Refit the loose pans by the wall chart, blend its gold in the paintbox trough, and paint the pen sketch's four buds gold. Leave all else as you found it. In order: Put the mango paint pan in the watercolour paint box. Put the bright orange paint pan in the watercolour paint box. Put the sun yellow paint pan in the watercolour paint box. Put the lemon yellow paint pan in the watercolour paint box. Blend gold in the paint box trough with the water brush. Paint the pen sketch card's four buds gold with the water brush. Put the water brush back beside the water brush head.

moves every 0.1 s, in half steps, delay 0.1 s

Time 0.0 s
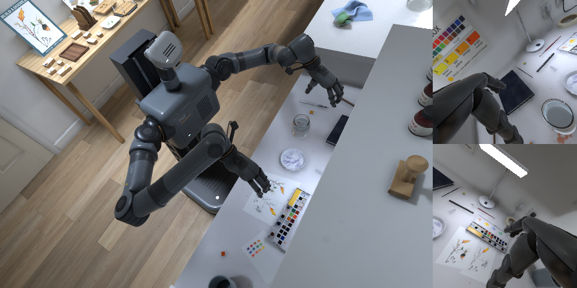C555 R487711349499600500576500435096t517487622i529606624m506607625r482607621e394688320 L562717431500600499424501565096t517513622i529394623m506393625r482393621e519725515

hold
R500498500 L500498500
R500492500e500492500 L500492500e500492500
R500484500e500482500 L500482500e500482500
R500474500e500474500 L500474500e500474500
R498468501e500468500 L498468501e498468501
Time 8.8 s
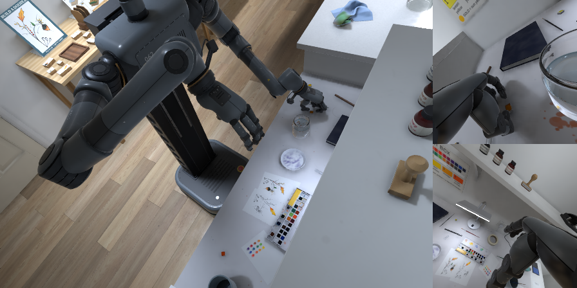C555 R487634349499600500576500435096t517487622i529606623m506607625r482607621e394610320 L560761448500600500401500516013t517474608i526433609m506456575r487460566e475686514

hold
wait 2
Lt500495500i500505500
hold
Lt500496500
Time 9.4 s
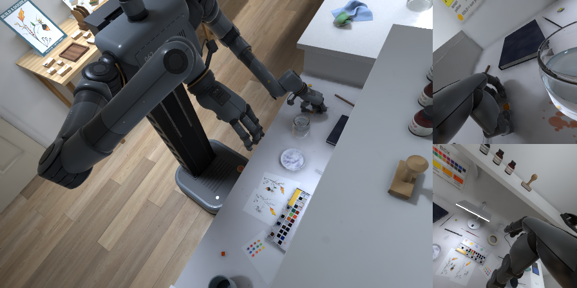C555 R487634349499600500576500435096t517487622i529606624m506607625r482607621e394610320 L560762448500600500401500516010t517472608i526435609m506456575r487460566e475686513

Lt500498500i500505500
Li500505500
Lt500499500
Lt500498500i500505500
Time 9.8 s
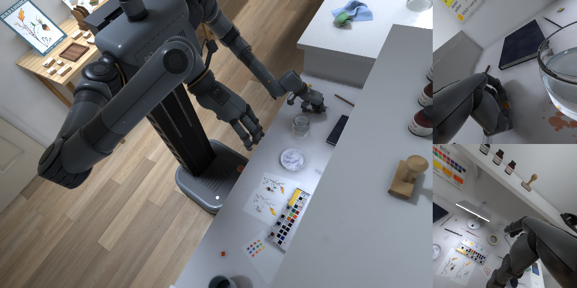C555 R487634349499600500576500435096t517487622i529606624m506607625r482607621e394610320 L560762448500600500401500516004t518469608i525441609m506456575r487460566e475686513

Lt500497500i500505500
Lt500500499i500501499
Lt500499499m500500498r500500498
Lm500500497r500500497
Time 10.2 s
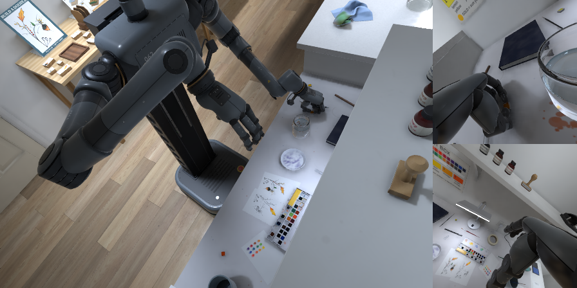C555 R487634349499600500576500435096t517487622i529606624m506607625r482607621e394610320 L560762448500600500401500516003t517469608i525443609m506456575r487460566e475686513

Lt500497499i500503499
Lm500500497r500500498
hold
Lm500500498
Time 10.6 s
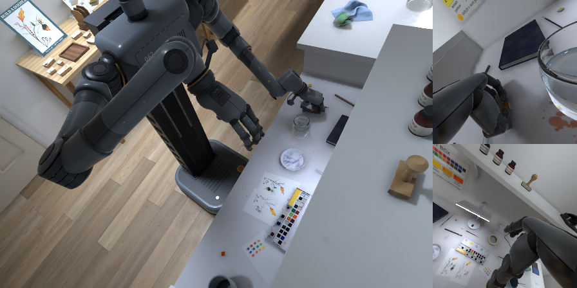C555 R487634349499600500576500435096t517487622i529606623m506607625r482607621e394610320 L560762448500600500401500516003t517469608i525443609m506456571r487460563e475686513

L500492500r500499499
L500478500
L496462493
L489450483e502492512
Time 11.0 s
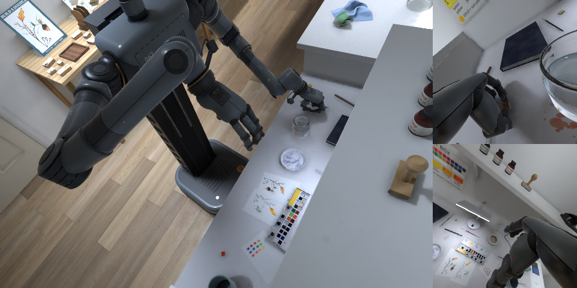C555 R487634349499600500576500435096t517487622i529606623m506607625r482607621e394610320 L560759448500600500401500516003t517469608i525443609m506456570r487459562e475686514

L480442472e502494508
L474434462e501500502
L471426454e502504495
L470424453e506504490
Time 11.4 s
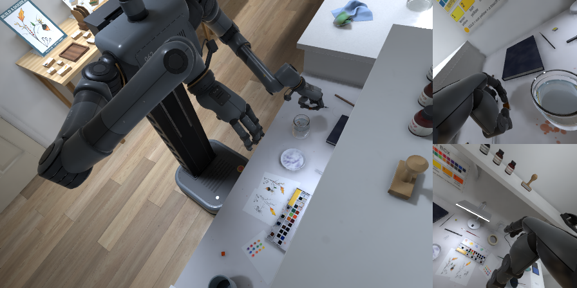C555 R487634349499600500576500435096t517487622i529606623m506607625r482607621e394610320 L554744440500600500401500516003t517469608i525443609m506456570r487459562e475685516

L471426452
L471428454
L476438461
L482454471
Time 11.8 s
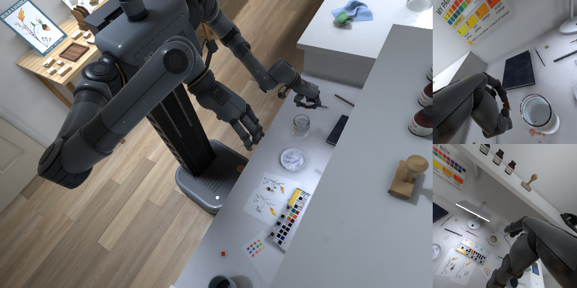C555 R487634349499600500576500435096t517487622i529606624m506607625r482607621e394610320 L548729430500600500401500516003t517469608i525443609m506456570r487459562e477687512

L489472483
hold
hold
hold
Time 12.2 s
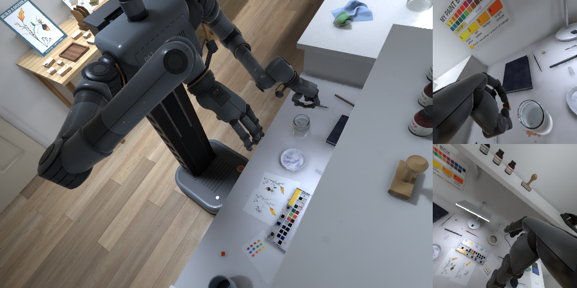C555 R487634349499600500576500435096t517487622i529606624m506607625r482607621e394610320 L547725428500600500401500516003t517469608i525443609m506456570r487459562e477687510

B500500497
B500500489
B500500476
R496500497 L499500498 B500500462
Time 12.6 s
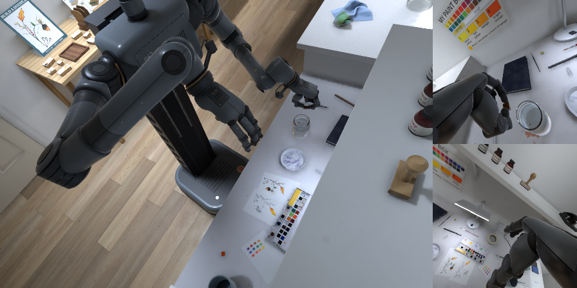C555 R484634347499600500574500433096t517487622i529606624m506607625r482607621e390610321 L547725424500600500402500519003t517469608i525443609m506456570r487459562e479687509

L498498497 B500500450
L497498495 B500500441
B500500433
B500500428
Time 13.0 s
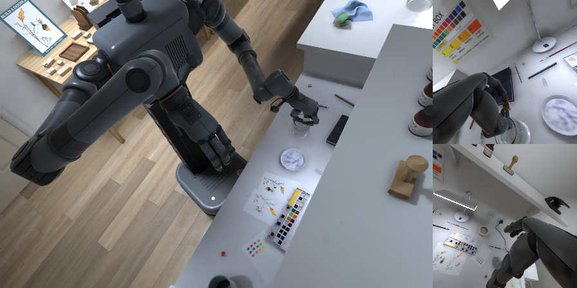C555 R465634335499600500562500421096t517487622i529606624m506607625r482607621e368610326 L540725401500600500406500535003t517469608i525443609m506456570r487459562e488687496

R498498501 L500500500 B500500424
B500500422
R497500500 B500500422
B500500424
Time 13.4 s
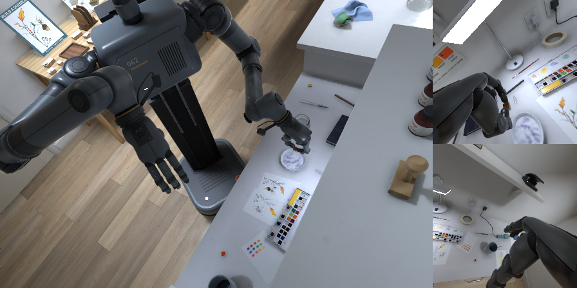C555 R438634326500600500542501409096t517487622i529606624m506607625r482607621e341610339 L526725373500600500417500556003t517469608i525443609m506456570r487459562e497687477

B500500429
B500500436
B500500445
R504500502 B500500455
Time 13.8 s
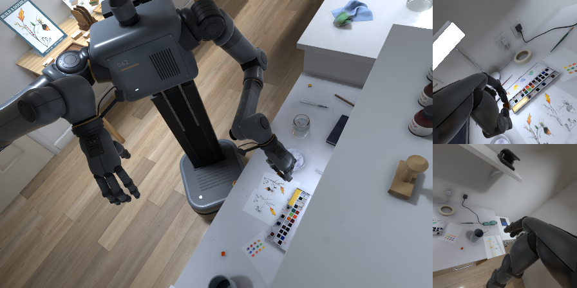C555 R413634323500600500524500403096t517487622i529606624m506607625r482607621e321610355 L509725352500600500429500571003t517469608i525443609m506456570r487459562e501687459

L502500501 B500500467
B500500480
R504498500 L504500502 B501500492
L503500503 B509500499
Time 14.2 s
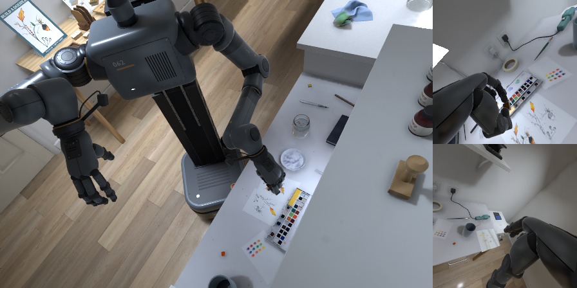C555 R405634323500600500517500401096t517487622i529606624m506607625r482607621e315610361 L502725345500600500434500576003t517469608i525443609m506456570r487459562e501687453

B523500501
B538500501
B549500501
B554500500
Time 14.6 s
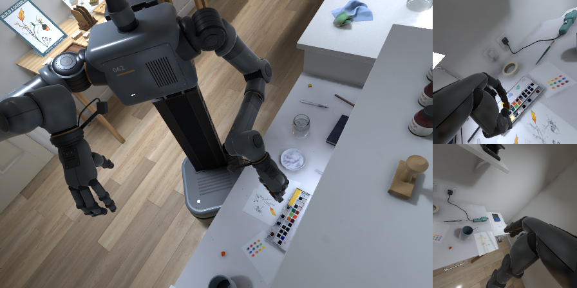C555 R408633310500600500517500401096t517487622i529606623m506607625r482607621e318610346 L505725332500600500434500575003t517469608i525443609m506456570r487459562e504687439

B553500500
B545500500
B533500500
B516500500
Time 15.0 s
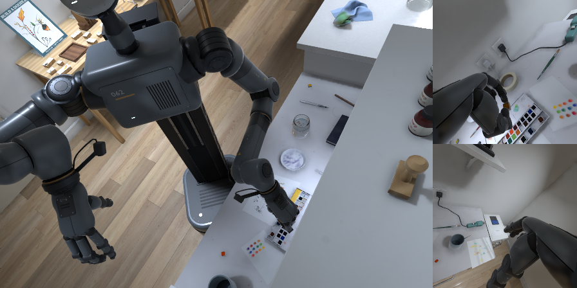C555 R411634288500600501517501401096t517487622i529606623m506607625r482607621e321610327 L508726311500600500434499575003t517469608i525443609m506456570r487459562e507687420

hold
hold
hold
hold
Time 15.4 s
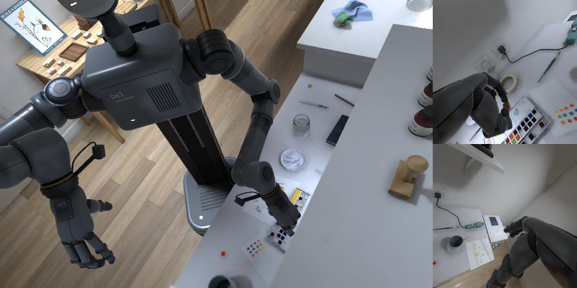C555 R411633290500600500517500401096t517487622i529606623m506607625r482607621e322610326 L508725312500600500434500575003t517469608i525443609m506456570r487459562e507687419

hold
E504502
E524510
E556524
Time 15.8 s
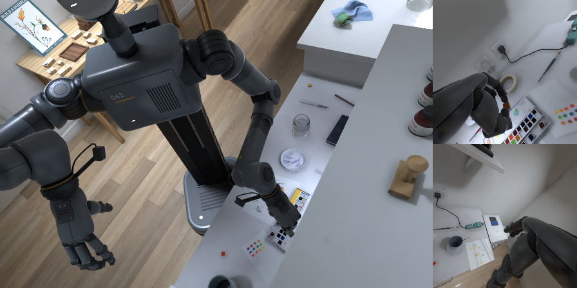C555 R411634288500600501517501401096t517487622i529606623m506607625r482607621e321610326 L508725311500600500434500575003t517469608i525443609m506456570r487459562e507687419

E588538
E608547
E608548
E589539
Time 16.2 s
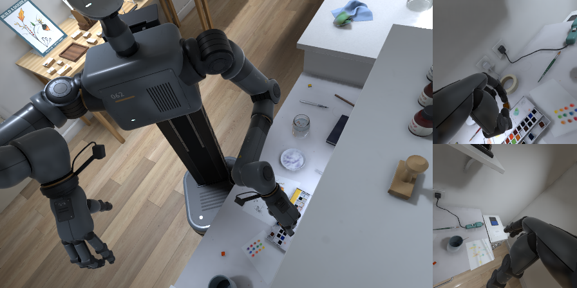C555 R411634289500600500517500401096t517487622i529606623m506607625r482607621e321610326 L508725311500600500434500575003t517469608i525443609m506456570r487459562e507687419

E555524
hold
hold
hold
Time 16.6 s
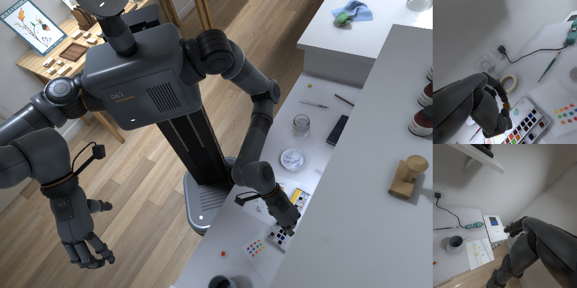C555 R411634289500600500517500401096t517487622i529606623m506607625r482607621e321610326 L508725311500600500434500575003t517469608i525443609m506456570r487459562e507687419

hold
hold
hold
L504506507498508501500
L509512513498516501500
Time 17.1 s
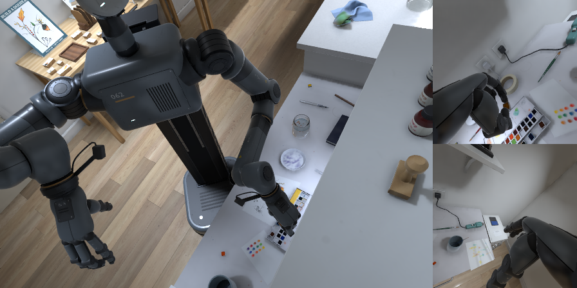C555 R411634289500600500517500401096t517487622i529606623m506607625r482607621e321610326 L509726311500600500436500577003t517469608i525443609m506456570r487459562e508687420

L511520521497524502500
L514524526495530503500
L518528529494534506500
L519528530494536506500
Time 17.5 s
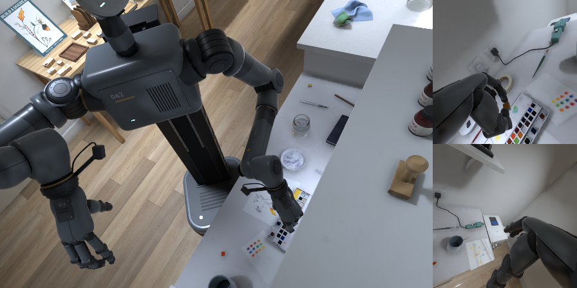C555 R411634289500600500517500401096t517487622i529606623m506607625r482607621e321610326 L511731316497600497454501589003t517469608i525443609m506456570r487459562e513681430

L519528530495536503500
L517528530495536503500
L518528529494534506500
L518528529494534506500
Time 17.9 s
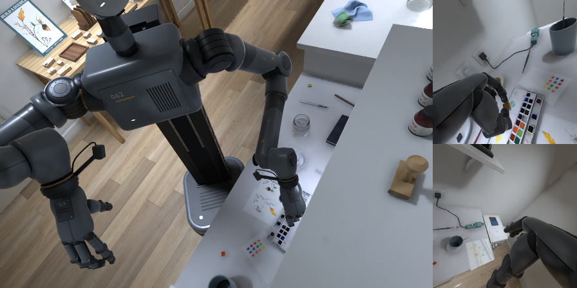C555 R411634289500600500517500401096t517487622i529606623m506607625r482607621e321610326 L515736322494600495476503597003t517469608i525443609m506456570r487459562e519673436

L518528529493534504500
L517528530495536503500
L517528530496536505500
L516528528496534505500
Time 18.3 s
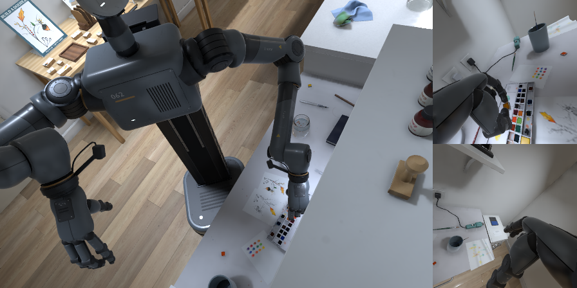C555 R411634289500600500517500401096t517487622i529606623m506607625r482607621e321610326 L519743329489599493506507600003t517469608i525443609m506456570r487459562e533656435

L514528526494534506500
L514528526496534505500
L518522521498526504500
L525516520497520502500
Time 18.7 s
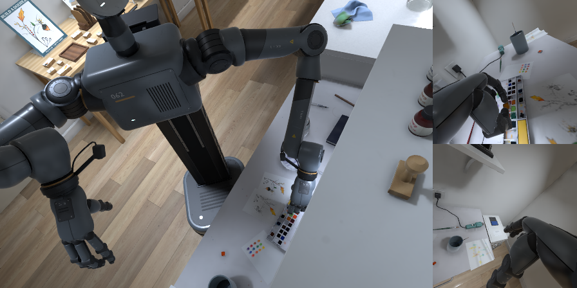C555 R411634289500600500517500401096t517487622i529606623m506607625r482607621e321610326 L521749334484598493529511595003t517469608i525443609m506456570r487459562e544638419

L522514519497518502500
L515514516497518502500
L508520512499520503500
L506524506499516503500
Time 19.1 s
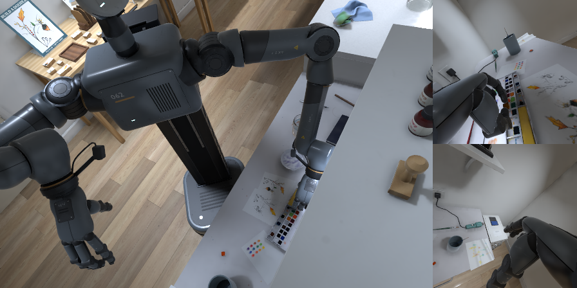C555 R411634289500600500517500401096t517487622i529606623m506607625r482607621e321610326 L525752337482598493542514590003t517469608i525443609m506456570r487459562e546633408

L507524496
L505520492
hold
hold
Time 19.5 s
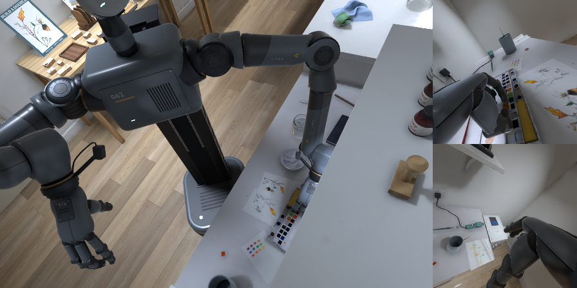C555 R411634289500600500517500401096t517487622i529606623m506607625r482607621e321610326 L526756336481598493545515588003t517469608i525443609m506456570r487459562e546637405

hold
L506504501501500502500
L511508502
L513510501502502503500
